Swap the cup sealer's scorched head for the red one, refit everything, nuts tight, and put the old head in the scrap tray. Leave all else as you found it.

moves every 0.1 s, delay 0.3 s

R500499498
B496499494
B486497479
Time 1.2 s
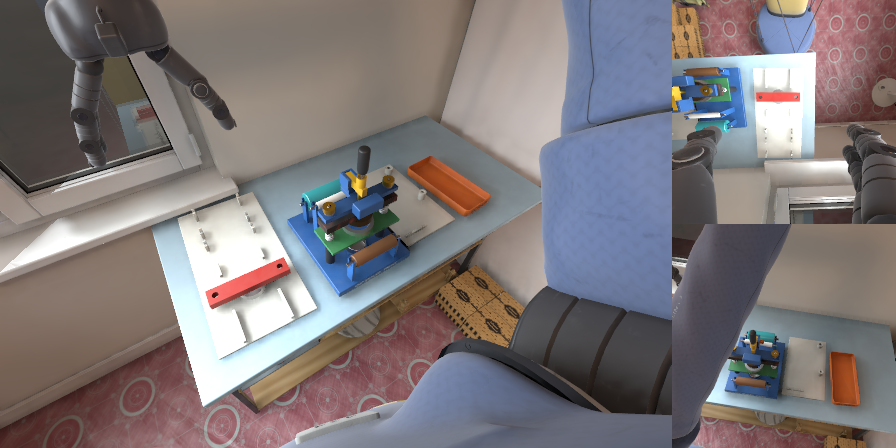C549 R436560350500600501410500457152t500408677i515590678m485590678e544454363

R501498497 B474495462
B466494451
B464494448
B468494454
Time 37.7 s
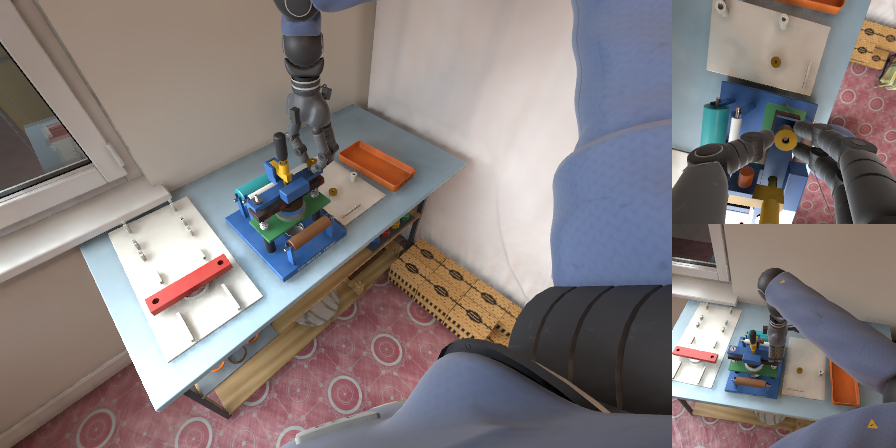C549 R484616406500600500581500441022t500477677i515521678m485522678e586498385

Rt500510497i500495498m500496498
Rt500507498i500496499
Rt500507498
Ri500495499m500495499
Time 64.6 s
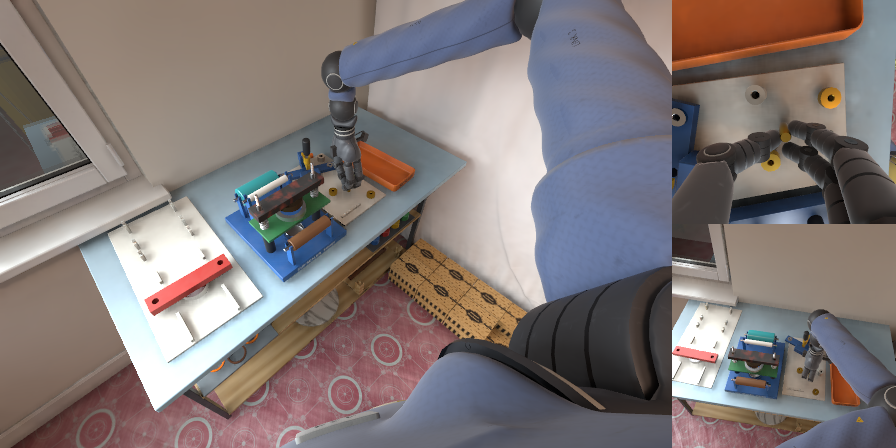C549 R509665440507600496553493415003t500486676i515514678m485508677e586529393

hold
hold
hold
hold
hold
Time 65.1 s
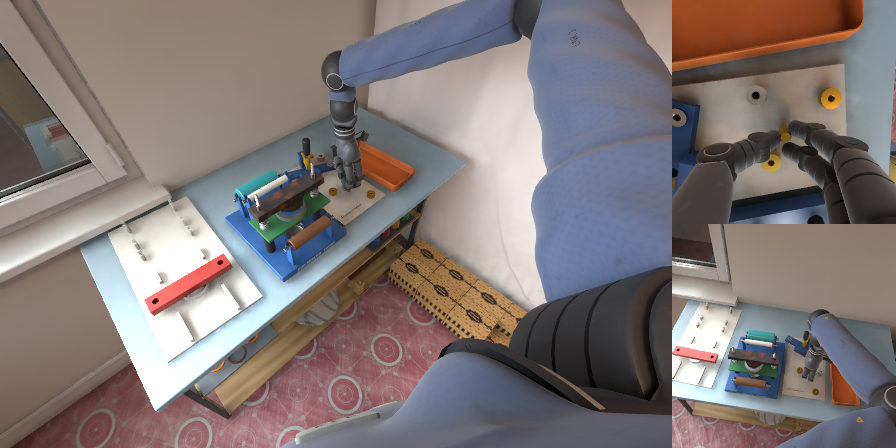C549 R510665440507600496553493415003t500486676i515514678m485508677e586529393

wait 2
Rt500502500i500496499
Rt500501500i500499500
Rt500499500i500501500m500501500
Rt500498500i500502500m500503500
Rt500496500i500503500m500504500
Rt500495500i500505500m500506501
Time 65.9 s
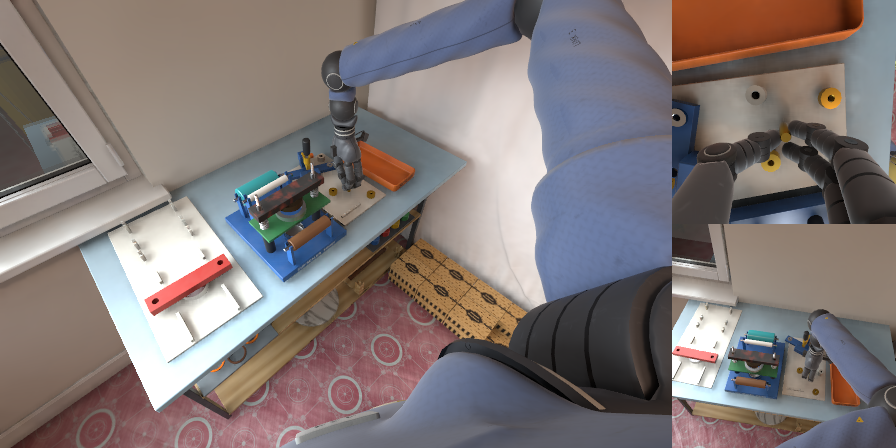C549 R510665440507600496553493415004t500485676i515515679m485508677e586529393

Rt500487500i500512500m500516501
Rt500480500i500519500m500523501
Rt500479500i500521499m500525500
Rm500517500
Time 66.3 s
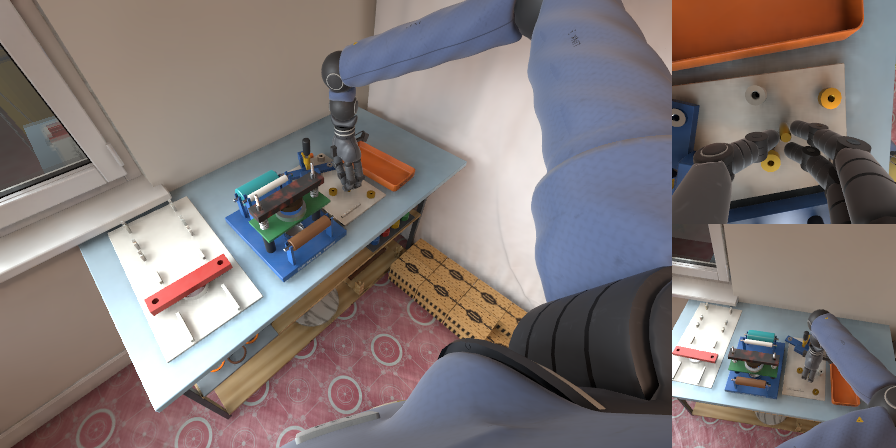C549 R510665440507600496553493415011t500481676i515518679m485512677e586529393

hold
hold
hold
Rm500501500
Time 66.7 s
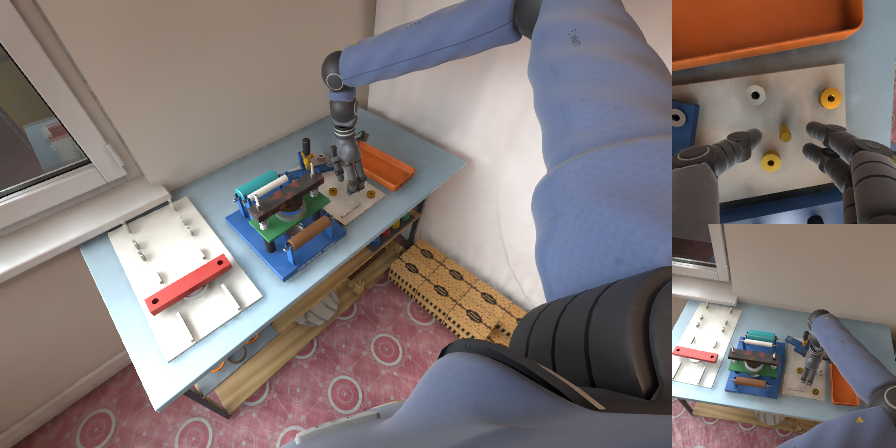C549 R510665440507600496553493415057t500459677i515539678m485538678e586529393

R500497499
R500493498
R499486497
R499475497
R498465495501499500500
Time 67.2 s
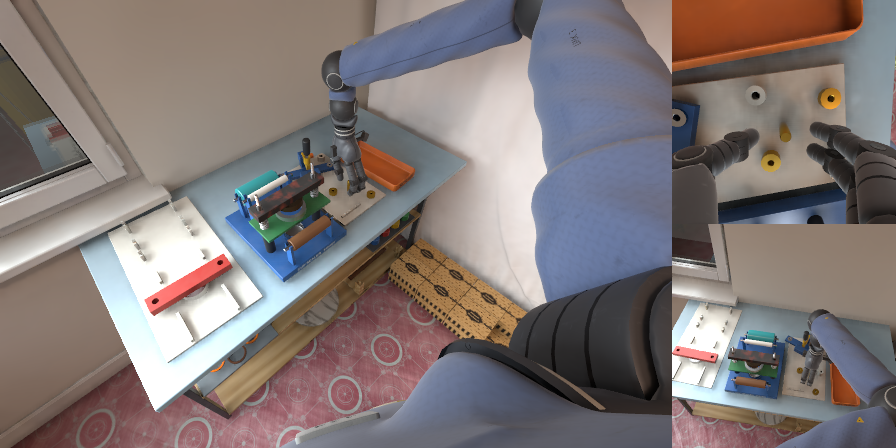C549 R510665440507600496553493415062t500457677i515542678m485541678e586529393

R495458488501497501500
R491454480500496501500e507478493
R488455474500496501500e507476492
R486458471500496501500
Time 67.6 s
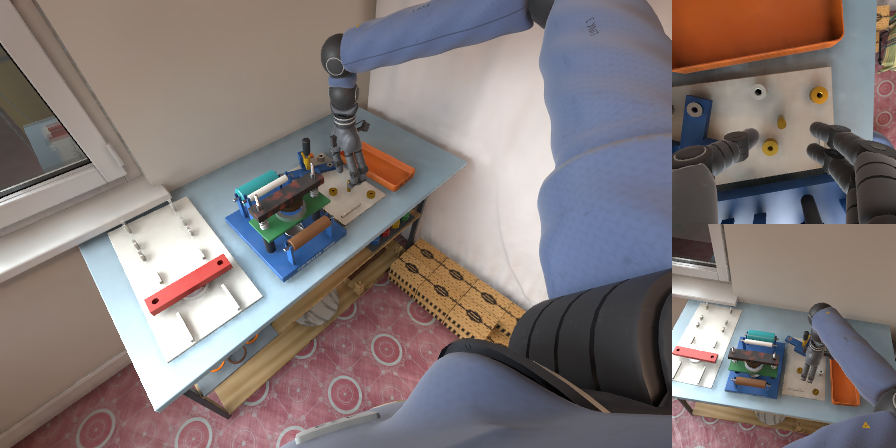C549 R509654438507600497554494416062t500457677i515542678m485541678e589524392

R484461468500496501500
R482463467500496501500
R477466466500496501500
R473471465500496501500e489485499
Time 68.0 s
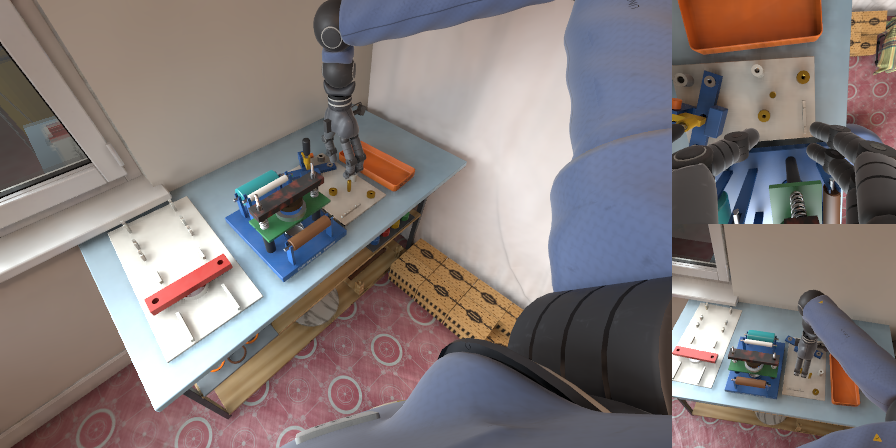C549 R504635428504600499559496419062t500457677i515542678m485541678e593514388

R467477464500496501500e482482500
R464483464499496501500e474475499
R462488465499496501500e472478500
R462491466500497502500e473488502
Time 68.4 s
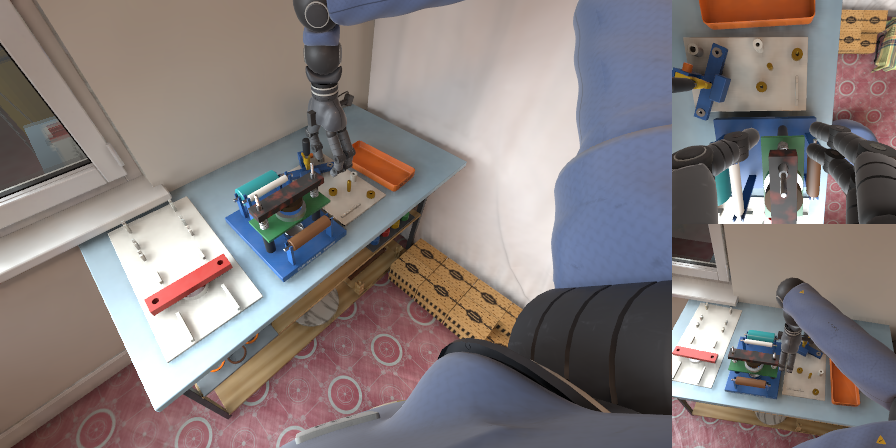C549 R493622414503600500564499423062t500457677i515542678m485541678e592507386

R465494468500497502500e476496504
R471496472e478498504
R479497479
R486497486
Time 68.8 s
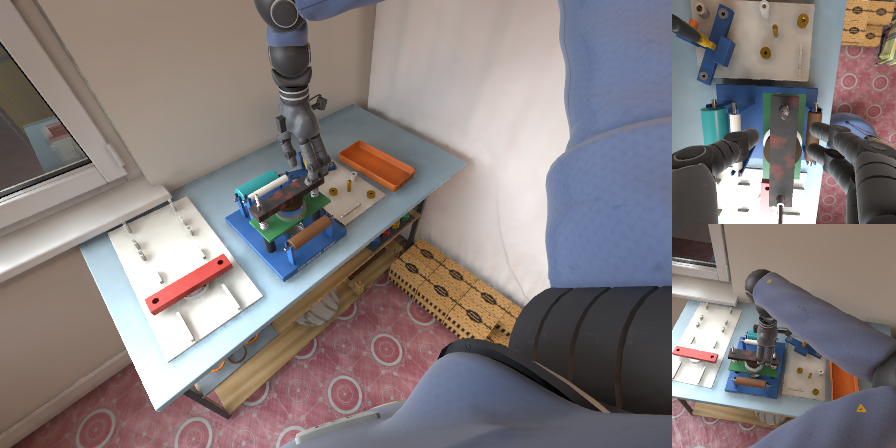C549 R478617399501600501568500426062t500457677i515542678m485541678e580497386

R494498493
R498499497500499500500
hold
hold
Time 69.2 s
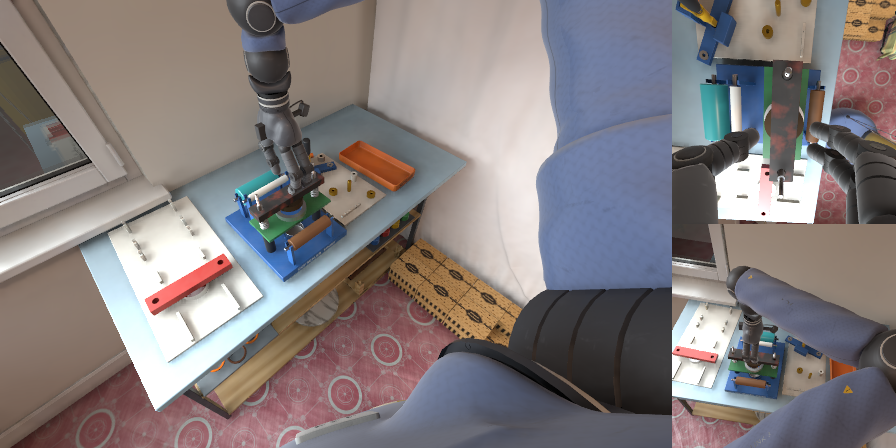C549 R470617392500600500569500427062t500457677i515542678m485541678e572495387

hold
R500499499t500501500m500499500
R500504499i500499500
R499511499500500501500t500504500i500497500m500497500
R499518499t500501500i500500501m500499500
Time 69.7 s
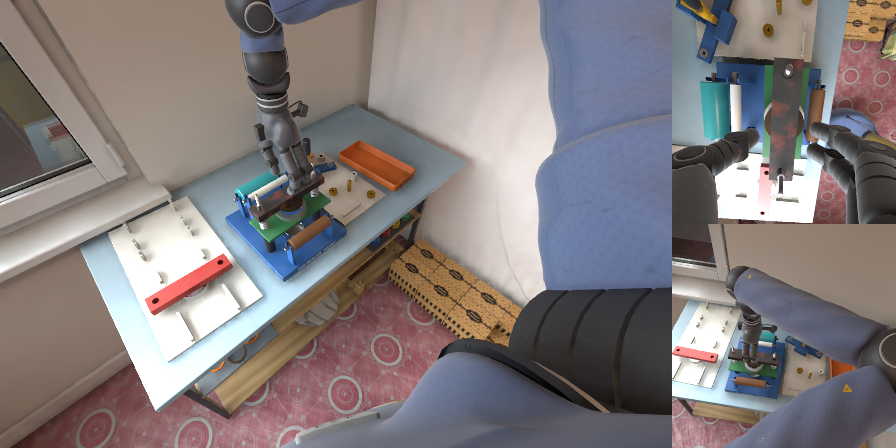C549 R469617391500600500569500428062t500457677i515542678m485541678e572495387

R500522499t500504499i500497500m500497500
R500519499t500501500i500498500m500499500
R500514499t500503500m500498500
R500506499500500500500t500499500m500500501
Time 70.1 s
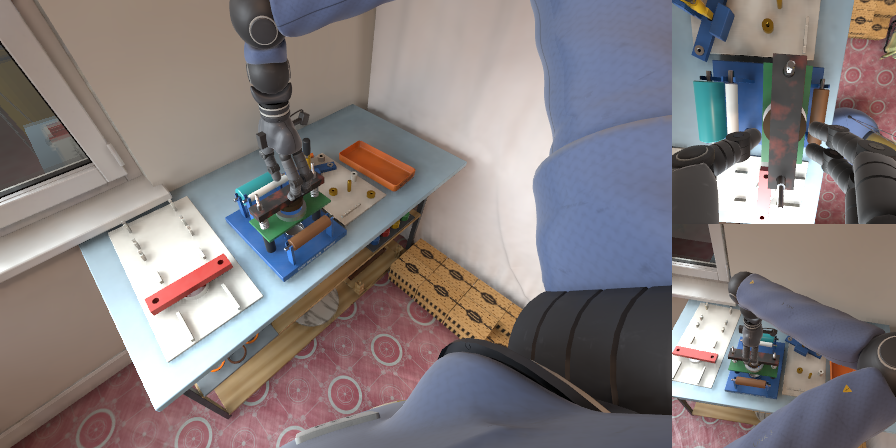C549 R469623392500600500569500428058t500459677i515541678m485540678e571499389

R500501498t500499500m500500501
Rm500501500
Rm500500499
R499499499
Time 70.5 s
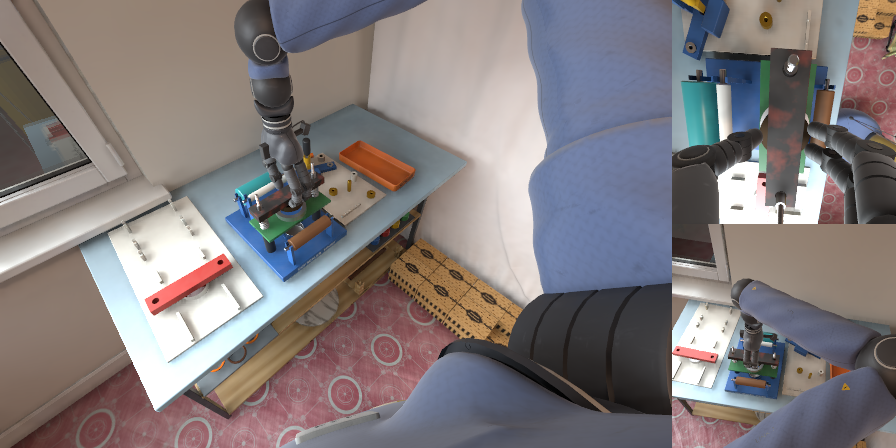C549 R470628392500600500569500428055t500461676i515539678m485538678e571503390

Re500499500
hold
hold
Rt500504500i500496500m500496500
Ri500495500
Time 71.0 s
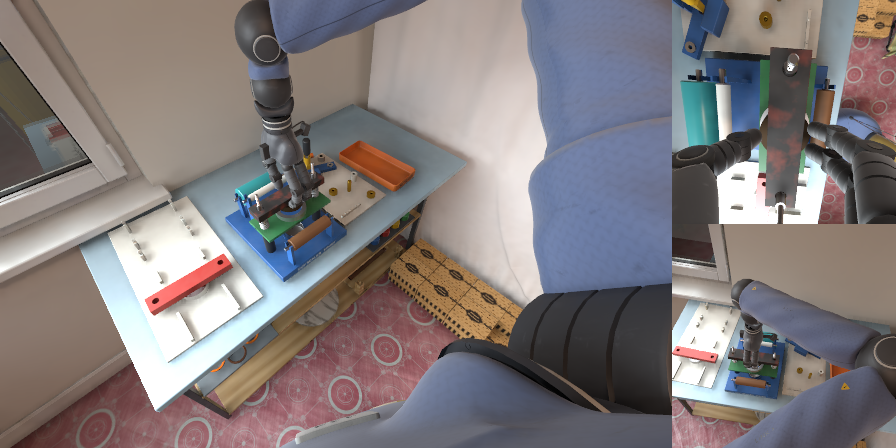C549 R469629392500600500569500428056t500460676i515539678m485538678e570503390

Rt500504500i500495500m500496500
Rt500504500i500495500m500496500
Rt500504500i500495500m500496500
Rt500504500i500495500m500496500
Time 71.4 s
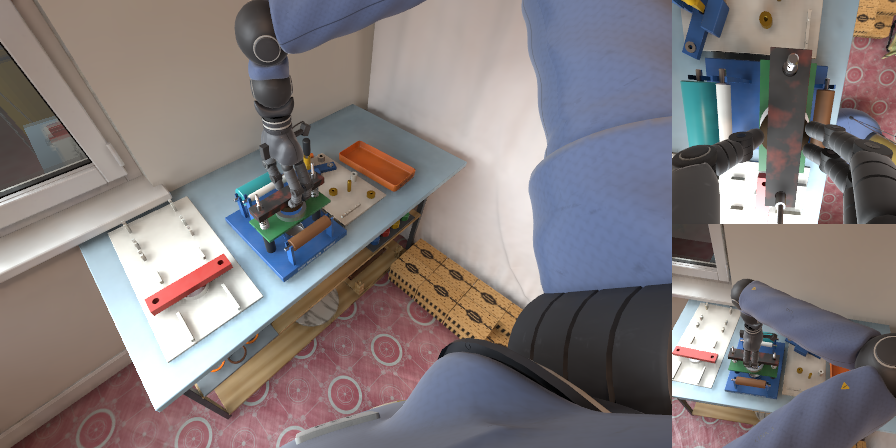C549 R469629392500600500569500428049t500464676i515535678m485535678e570502390

Rt500504500i500495500m500496500
Rt500501500i500499500m500501500
Rt500510497i500492498m500493498
Rt500521493i500483495m500484496
Rt500529489i500477492m500478493
hold
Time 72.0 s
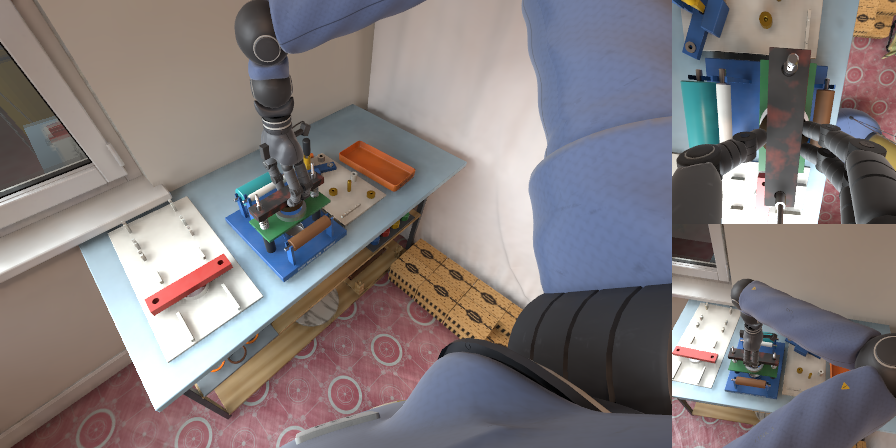C549 R469629392500600500569500428040t500469676i515531678m485531678e570502390

Rt500528489i500477492m500478493
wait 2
R500492499
R500486499
R499479498
R499474498
R500473498
R500475499
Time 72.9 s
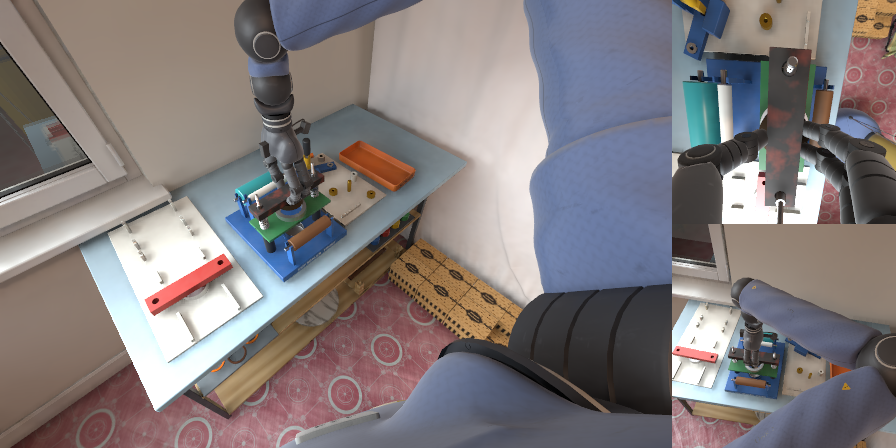C549 R470627392500600500569500428038t500470676i515530678m485530677e571501390

R499475499e503488494
R499475499500501500500e503488494
R501475501500503500500e505489494
R504476504500506500500
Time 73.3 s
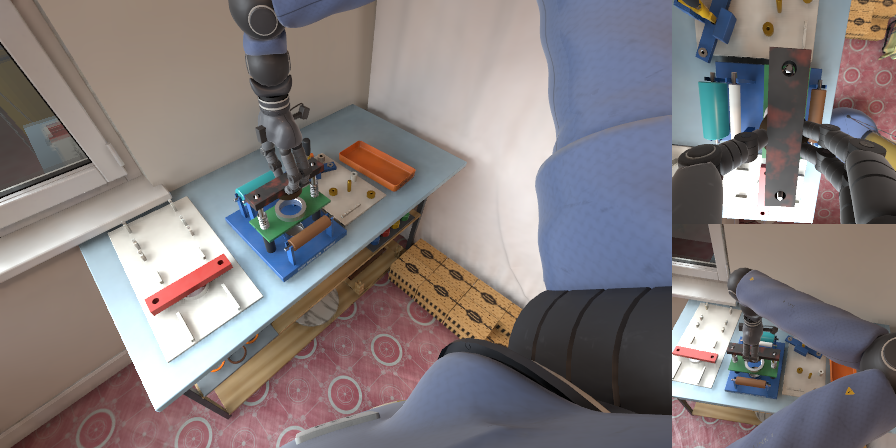C549 R470617392500600500569500428038t500470676i515530678m485530677e573497388

R509477511500512500500
R513479518500516499500e512489492
R518484524500517499500e512484489
R521487528500517500500e515491492
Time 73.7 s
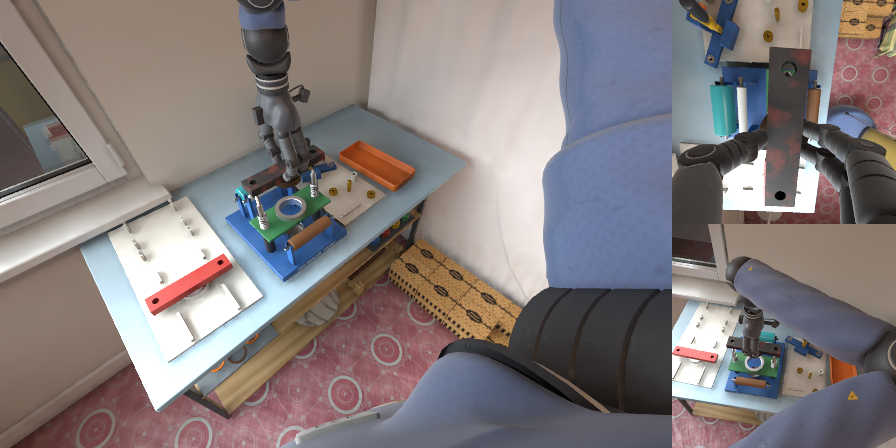C549 R470607393499600500566500425038t500470676i515530678m485530677e575491385

R524492530500518500500e519502496
R525497532500518500500e518508499
R525503532501517499500e516512501
R526506533501517499500e515514502
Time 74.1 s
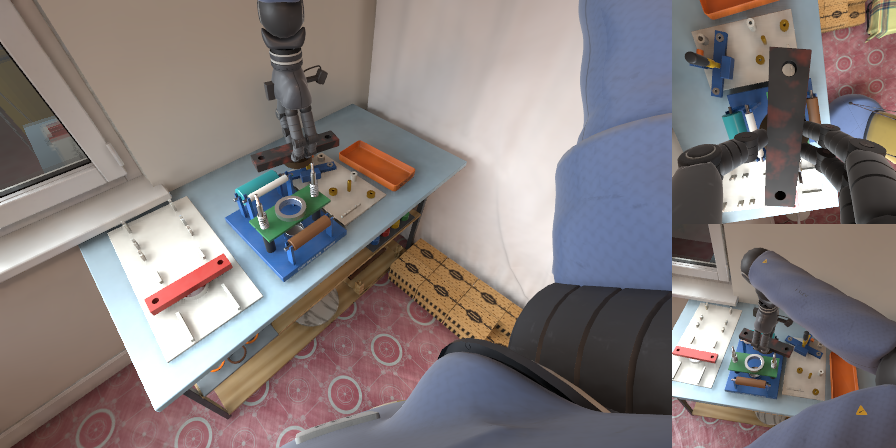C549 R478601403500600500545500411038t500470676i515530678m485530677e581487381

R526512532501517500500e514516503
R527515533501518500500e514517504
R527520532501518500500e512519505
R527523532500517500500e510521505
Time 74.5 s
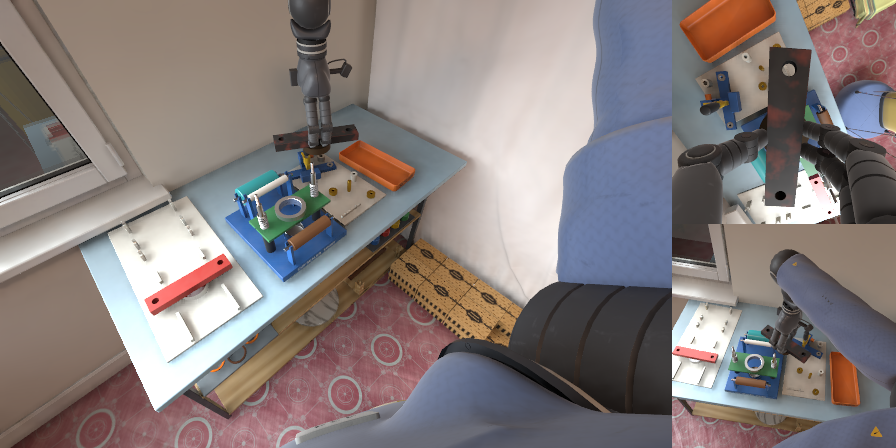C549 R489603418500600500520500402038t500470676i515530678m485530677e589491381

R527525532500517500500e510522505
R527525532501517499500e509524506
R527526531501517499500e508529508
R526527530501516500500e507528507
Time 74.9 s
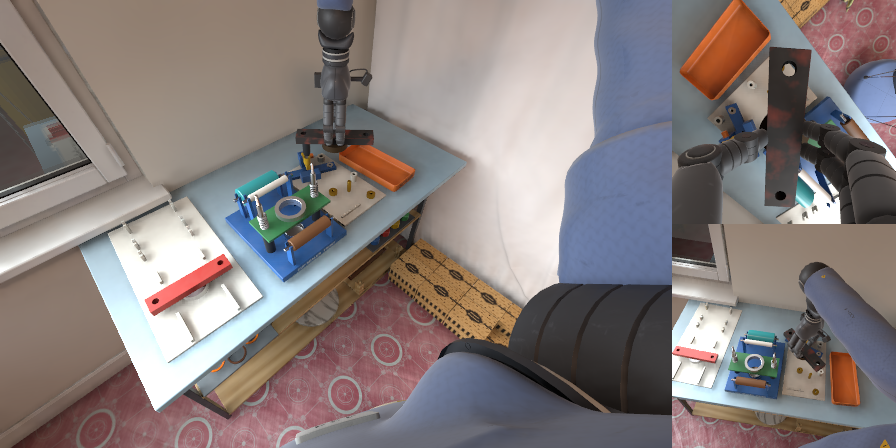C549 R501613432499600499493499400038t500470676i515530678m485530677e594498382

R526528531501516500500e503525507
R526528531501517500500e502523506
R526528530501517500500e500524507
R526528529501516500500e498523507
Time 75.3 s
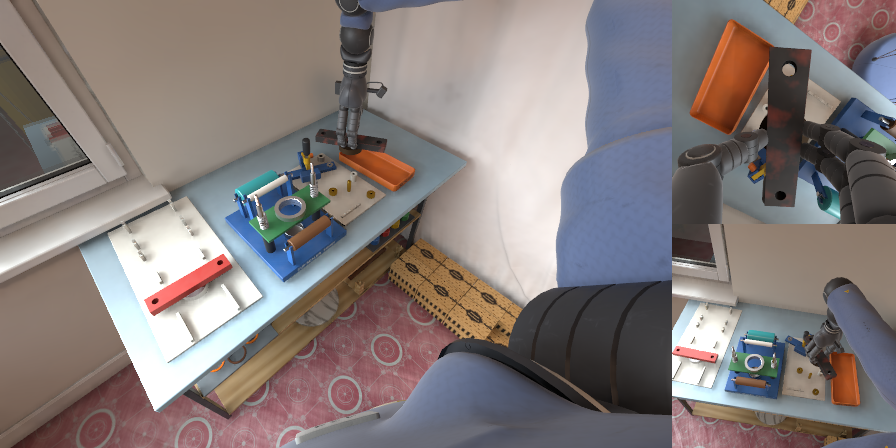C549 R513626446500600499469499405038t500470676i515530678m485530677e598509384

R525529529501515500500e496522507
R524529529501515500500
R523528527501512499500
R519525523502507499500
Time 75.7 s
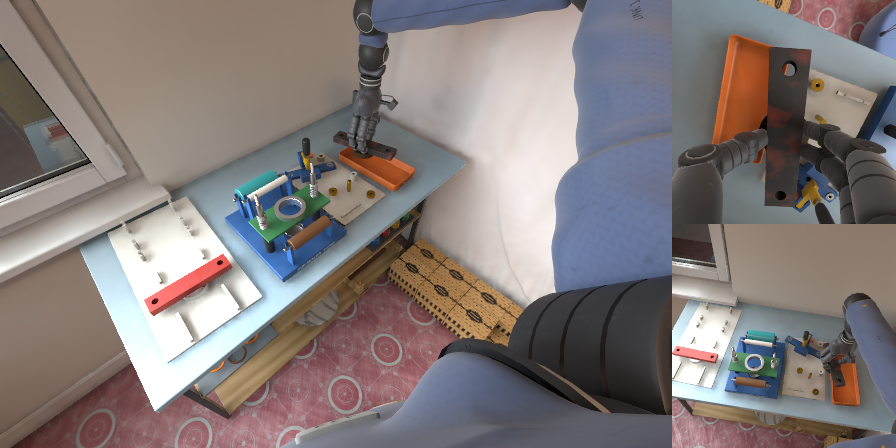C549 R525640460499600499446499416038t500470676i515530678m485530677e598518387

R513517516502503500500e495523506
R508508509e496515504
R503501503501500500500
hold
